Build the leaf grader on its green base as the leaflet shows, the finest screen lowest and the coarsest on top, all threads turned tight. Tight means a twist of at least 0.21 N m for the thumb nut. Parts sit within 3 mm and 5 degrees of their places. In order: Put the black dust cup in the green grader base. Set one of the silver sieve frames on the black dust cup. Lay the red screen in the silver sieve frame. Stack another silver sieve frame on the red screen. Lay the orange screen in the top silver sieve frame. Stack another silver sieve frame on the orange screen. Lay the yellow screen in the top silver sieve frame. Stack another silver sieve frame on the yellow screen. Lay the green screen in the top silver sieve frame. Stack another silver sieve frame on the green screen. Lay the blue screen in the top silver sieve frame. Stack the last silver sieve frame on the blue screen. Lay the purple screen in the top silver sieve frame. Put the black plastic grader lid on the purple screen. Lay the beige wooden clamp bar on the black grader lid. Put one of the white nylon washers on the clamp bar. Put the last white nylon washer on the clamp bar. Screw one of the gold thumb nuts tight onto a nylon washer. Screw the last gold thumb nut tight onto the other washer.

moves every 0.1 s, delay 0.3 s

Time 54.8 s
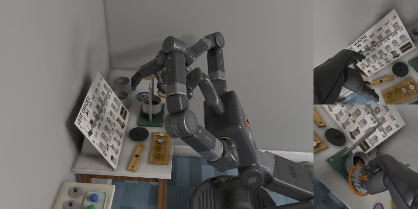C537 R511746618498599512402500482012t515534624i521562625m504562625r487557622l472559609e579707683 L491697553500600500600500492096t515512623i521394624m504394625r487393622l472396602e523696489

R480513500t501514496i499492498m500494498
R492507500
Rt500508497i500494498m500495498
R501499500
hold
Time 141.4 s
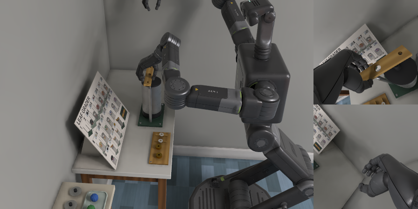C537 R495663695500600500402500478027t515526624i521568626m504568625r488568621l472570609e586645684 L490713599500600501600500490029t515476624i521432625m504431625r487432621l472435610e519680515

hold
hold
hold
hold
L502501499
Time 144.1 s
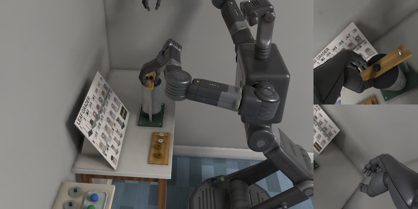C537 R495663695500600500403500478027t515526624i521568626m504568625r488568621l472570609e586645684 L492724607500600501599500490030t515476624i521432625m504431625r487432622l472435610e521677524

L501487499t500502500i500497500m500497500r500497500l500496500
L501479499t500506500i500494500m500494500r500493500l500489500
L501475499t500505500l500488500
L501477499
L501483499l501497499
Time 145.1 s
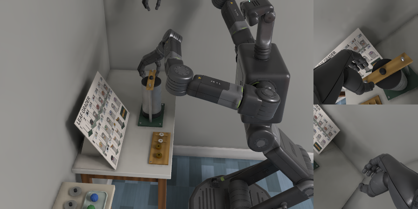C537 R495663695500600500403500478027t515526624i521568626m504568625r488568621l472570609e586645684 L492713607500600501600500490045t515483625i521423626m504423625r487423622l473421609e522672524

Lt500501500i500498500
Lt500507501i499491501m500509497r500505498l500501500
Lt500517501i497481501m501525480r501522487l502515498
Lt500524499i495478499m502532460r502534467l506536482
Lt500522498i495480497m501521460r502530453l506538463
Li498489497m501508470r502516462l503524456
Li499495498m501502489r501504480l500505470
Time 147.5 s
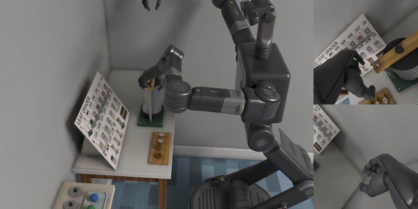C537 R495663695500600500403500478027t515526624i521568626m504568625r488568621l472570609e586645684 L493725586500600501599500485039t515492618i515419613m506457574r490460566l479461560e519676504

L516552482499508500500t500497499i500502500e504528481
L516553482500507500500t500501500i500501500e505528483
L515553483500505500500t500497499i500504499m500500499r500500498l500499499
L515552484500503500500t501497500i500501500m500500501r500500499l500499500
L512539488i500503499m500500499l500500499
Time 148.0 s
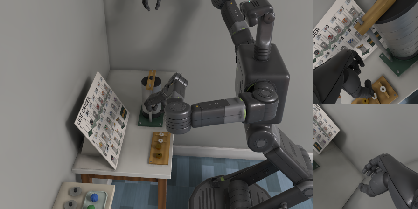C537 R495663695500600500403500478027t515526624i521568626m504568625r488568621l472570609e586645684 L500752576500600500596500471024t516481606i517428607m506457574r490460566l479461560e520690490

L509526491t500500501i500499501m500500501r500500501l500500501
L504513495t500499500
hold
hold
hold
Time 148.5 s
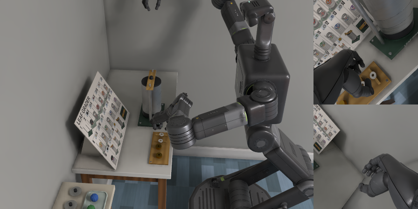C537 R495663695500600500403500478027t515526624i521568626m504568625r488568621l472570609e586645684 L506772570500600500595500468020t517478607i517430607m506457574r490460566l478461559e523704485

L501503499
L501508500e500502503
L501514500
L500515500
L500513499
L500509499t500498500i500503500
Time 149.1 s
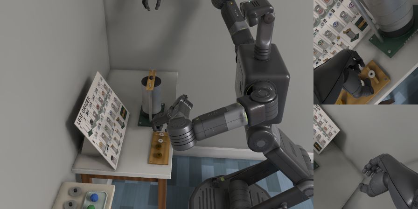C537 R495663695500600500403500478027t515526624i521568626m504568625r488568621l472570609e586645684 L506775570500600500595500468020t517477606i517429608m506457575r490460566l478461560e523705485

L501505499t501495500i501505500
L501502499
L501500499i500505500
Li500505500
Lt500499500i500505500
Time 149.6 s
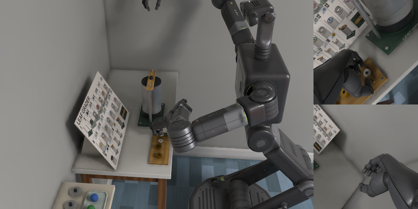C537 R495663695500600500403500478027t515526624i521568626m504568625r488568621l472570609e586645684 L505781570500600500595500468017t517476606i517431608m506457575r490460566l478461560e524709486

Lt500498500i501505500
Lt500497500i501505500
Lt500496500i501505500
L501497499t500500499i500501499m500500499l501500499
L501494499t500497498i500503497m500500497r500500498l501500498
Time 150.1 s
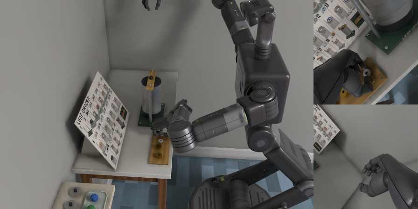C537 R495663695500600500403500478027t515526624i521568626m504568625r488568621l472570609e586645684 L505781570500600500595500468009t518471606i518438608m506457575r490460566l478461560e524709486

L500490500i500504497r500500497l501500497
L500485500t500496499m500500497
L502476502i501505498m500500497r500500497l500500497e495483501
L505463507500501500500m500500497r500500497
L509453514500503500500m500500497l500500498
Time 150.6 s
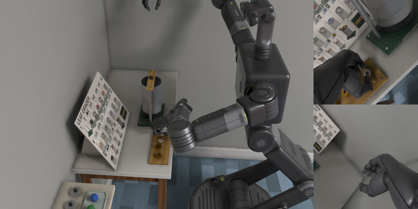C537 R495663695500600500403500478027t515526624i521568626m504568625r488568621l472570609e586645684 L506779570500600500595500468007t518470606i518439608m506457572r490460565l479461558e524708485

L512449520500506500500m500500497r500500497l500499498
L514449524500508500500e493472518
L514450526500510500500m500500497r500499498l500499498e493468518
L512450528500512500500
L509451530500513500500
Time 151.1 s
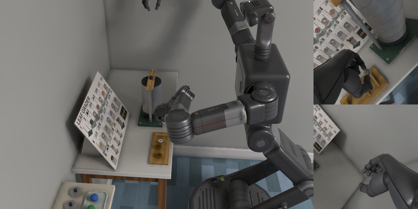C537 R495663695500600500403500478027t515526624i521568626m504568625r488568621l472570609e586645684 L508761575500600500593500464007t518469607i518439608m506457568r490460561l479460555e521698488

L503453534500512500500m500499499r500499499l500499499
L498457537500512499500
L491462541500510499500e500479532
L484467543501507500500e502481538
L479473546501504501500
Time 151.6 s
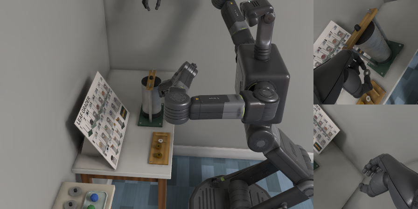C537 R495663695500600500403500478027t515526624i521568626m504568625r488568621l472570609e586645684 L513736590499600500584500446007t518469607i518439608m506456565r490459558l478459553e519683499

L476479546
L474485547
L472492547
L476498540
L482503529
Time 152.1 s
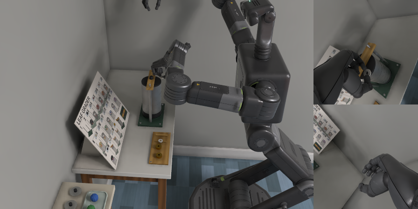C537 R495663695500600500403500478027t515526624i521568626m504568625r488568621l472570609e586645684 L505721613500600499578500437007t518469607i518439608m506456564r490459558l478458552e520675518

L489503516
hold
hold
hold
hold
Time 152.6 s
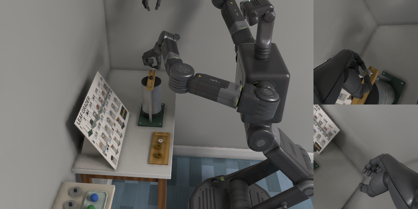C537 R495663695500600500402500478027t515526624i521568626m504568625r488568621l472570609e586645684 L494720632500600499578499437007t518469607i518439608m506456564r490459558l478458552e525677537

L500502500501500497500
L499504501501500495500
L499504500501500496500
L501503500501500498500
L501503499
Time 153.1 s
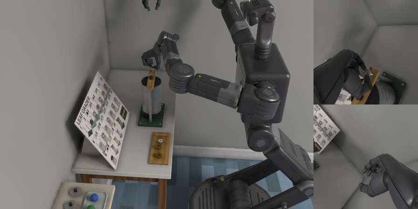C537 R495663695500600500403500478027t515526624i521568626m504568625r488568621l472570609e586645684 L494721632501600500578499437007t518469607i518439608m506456564r490459558l478458552e525678537

L501504498
L501505498
L501505499
L501503499
L501501499
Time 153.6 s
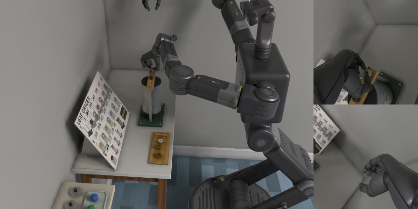C537 R495663695500600500403500478027t515526624i521568626m504568625r488568621l472570609e586645684 L494723633505600501578497437007t518469607i518439608m506456564r490459558l478458552e525680538

L501500498
hold
hold
hold
L501499499i500504499r500499499
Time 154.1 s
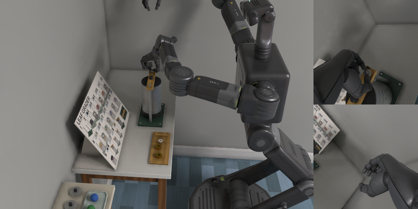C537 R495663695500600500403500478027t515526624i521568626m504568625r488568621l472570609e586645684 L494725633505600501578497437007t518469607i518439608m506456564r490459558l478458552e525681538

Lt500499499i500501499r500499500
L501500499t500501500i500499500r500501500
L501499499t500502500r500501500
L501494499t500503500i500498500
L501489499t499506500i499493500m500501503r500500502l500501502e502490502
L501487499i499493499m500500506r500501504l500502503e502490503
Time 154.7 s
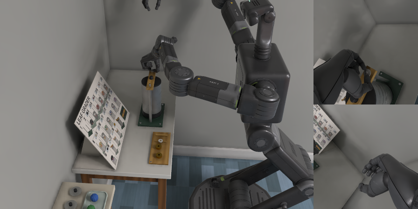C537 R495663695500600500403500478027t515526624i521568626m504568625r488568621l472570609e586645684 L494726632505600501578497437007t518469607i518438608m506456564r490458558l478458552e525681538

L501488498m500500506l500501502
L502491499m500500506l501502503
Li500499500r500500502l501501503
Lm500500503r500500502l501501503
Lm500500502r500500502
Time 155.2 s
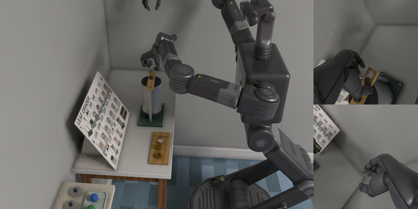C537 R495663695500600500403500478027t515526624i521568626m504568625r488568621l472570609e586645684 L494722633505600501578497437017t517476607i517431607m506456569r490460561l478460555e525678538

Lr500500502l500500502
L502497497r500500502
L504492493
L510491483t500502499i500498500r500500502
L520493469
L526500457t500501500
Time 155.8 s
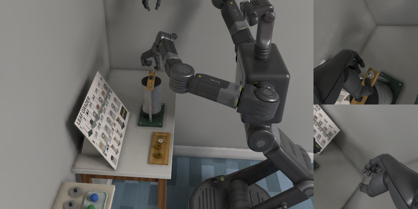C537 R495663695500600500403500478027t515526624i521568626m504568625r488568621l472570609e586645684 L494721632505600501578497437018t517476607i517431607m506456574r491460564l479461559e525678538

L530506450500498500500
L530513448499496500500e493500456
L528519449499494500500e495503457
L524526451499492500500e497508461
L519532451499491501500e499513465
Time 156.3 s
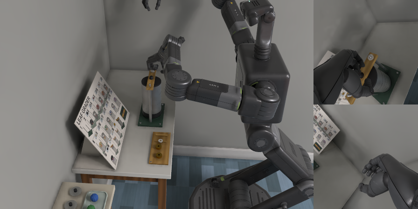C537 R495663695500600500403500478027t515526624i521568626m504568625r488568621l472570609e586645684 L503720617504600502578498438020t517478606i517429607m506456574r491460566l479461559e520677520

L513534453499490501500e501513469
L508539454499489501500
L501542457499490501500
L495544459499490501500
L491545461499491501500
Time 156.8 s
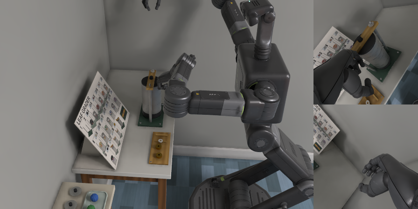C537 R495663695500600500403500478027t515526624i521568626m504568625r488568621l472570609e586645684 L513733592502600501586499449020t517478607i517429607m506456574r491460566l479461559e519681500

L489544463499493501500e508523474
L487543463499495501500e510520473
L486543463499496501500e512520472
L488538468e512519474
L492528476500499500500e509513482
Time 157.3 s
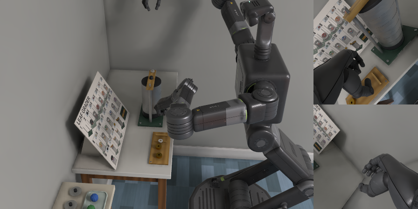C537 R495663695500600500403500478027t515526624i521568626m504568625r488568621l472570609e586645684 L510756572500600500593500464020t517478607i517429607m506456574r491460566l479461559e521694485

L495516485
L498506493
hold
hold
hold
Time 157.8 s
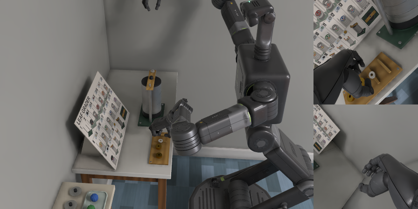C537 R495663695500600500403500478027t515526624i521568626m504568625r488568621l472570609e586645684 L504773558500600500595500468020t517478607i517429607m506456574r491460566l479461559e526701474

L500503500
L500508500
L500513500
L500515500
L501514500
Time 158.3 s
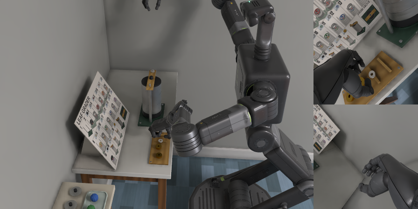C537 R495663695500600500403500478027t515526624i521568626m504568625r488568621l472570609e586645684 L504774558500600500595500468020t517478607i517429607m506456574r491460566l479461559e527702473

L501510500t500497500i500503500
L501505499t500495500i500505500
L501502499
Lt501497500i501505500
Li501505500
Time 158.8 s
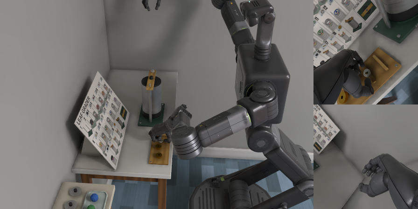C537 R495663695500600500403500478027t515526624i521568626m504568625r488568621l472570609e586645684 L504781558500600500595500468018t517476607i517430607m506456574r491460566l479461559e527707475

Lt501499499i501505500
Lt500498499i500505500
Lt500497500i500505500
Lt500496500i500505500
L500497499t500499500i500501499r500500499
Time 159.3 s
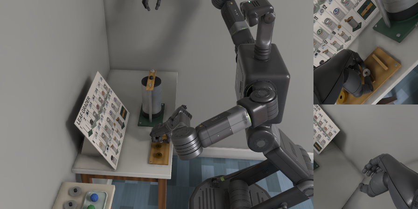C537 R495663695500600500403500478027t515526624i521568626m504568625r488568621l472570609e586645684 L504781558500600500595500468010t518472606i518438608m506456574r491460566l479461559e527707475

L500494499t500497498i501503497m500500497r500500497l500499498
L500489499l501500497e498491500
L501485499t500496498i501505498m500500497r500500497
L500476502m500500497r500500497l501499498
L498462507m500500497l500500498
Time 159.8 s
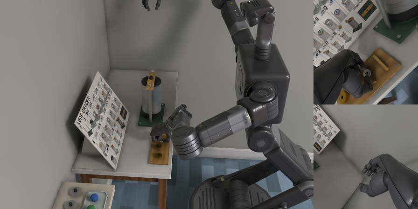C537 R495663695500600500403500478027t515526624i521568626m504568625r488568621l472570609e586645684 L504780558500600500595500468008t518470606i518439608m506456573r491460565l478461558e527707474

L495451513500501500500m500500497r500500497l500500498e492472508
L493447519500502500500m500500497r499500497l500500498e490467514
L492447522500502500500e490467519
L491447524500502500500m500500497r500499498l500499498
L490447525500502500500
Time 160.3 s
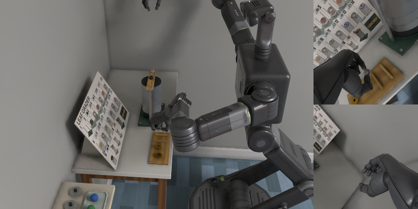C537 R495663695500600500403500478027t515526624i521568626m504568625r488568621l472570609e586645684 L503763562500600500594500467007t518469607i518439608m506456568r491460561l479461555e525698475

L490448525500502500500
L490449527500502500500m500499499r499499499l500499499e495472526
L490450529e496472530
L489457534e497475534
L489467539
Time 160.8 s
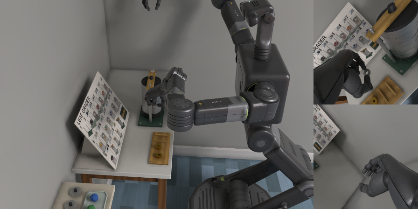C537 R495663695500600500403500478027t515526624i521568626m504568625r488568621l472570609e586645684 L498737575500600499593500464007t518469607i518439608m507456565r491459558l479459552e521683485

L490480538
L493493530
L496498518
L499500507
hold
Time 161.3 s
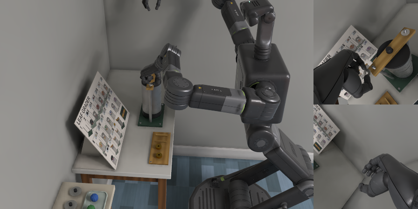C537 R495663695500600500403500478027t515526624i521568626m504568625r488568621l472570609e586645684 L492720594500600499593499463007t518469607i518439608m506455564r490459557l478459552e520672503

hold
hold
L500501500
L500503500
L500504500
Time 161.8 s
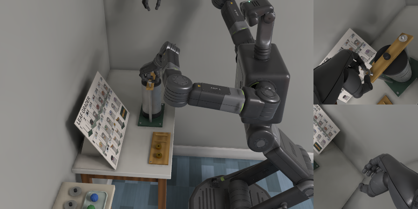C537 R495663695500600500403500478027t515526624i521568626m504568625r488568621l472570609e586645684 L491720597500600499593500463007t518469607i518439608m506455564r490459557l478459552e520673508

L501504499
L501504499
L501504499
L501505499
L501505499
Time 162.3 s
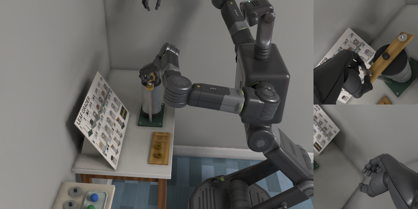C537 R495663695500600500403500478027t515526624i521568626m504568625r488568621l472570609e586645684 L491722597500600499593500463007t518469607i518439608m506455564r490459557l478459552e519674508

L501504499
hold
L501500498
hold
hold
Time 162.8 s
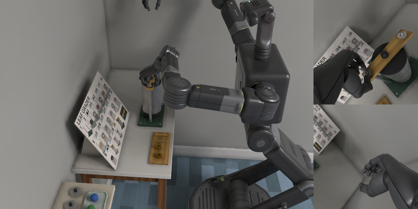C537 R495663695500600500403500478027t515526624i521568626m504568625r488568621l472570609e586645684 L491725597500600500593500463007t518469607i518439608m506455564r490459557l478459552e519675508

hold
L501499499i501504498r500499500
L501500499t500499500i500501500
Lt500501500i500499500r500501500
L501499499t500502500r500501500
L501494499t500503500i500497500
L501488499t499506500i499493500m500501504r500500502l500501501
